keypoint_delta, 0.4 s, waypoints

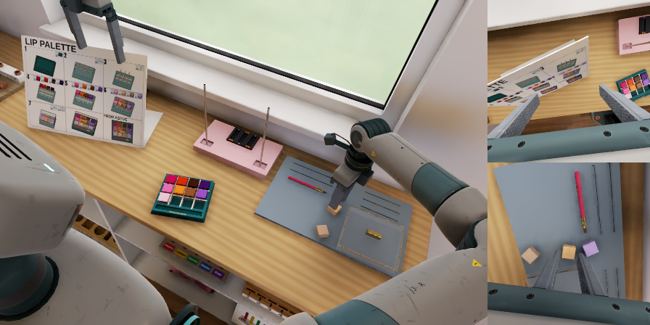R 317 752 523, 0 100 0, 72 0 70, 35. L -369 496 819, 0 100 0, 89 0 -45, 128. Base. Camera 813, 4 76 65, 100 -6 0

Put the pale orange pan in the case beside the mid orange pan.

R500527500504501504498501497 L500500500500500500500500500 B500500500
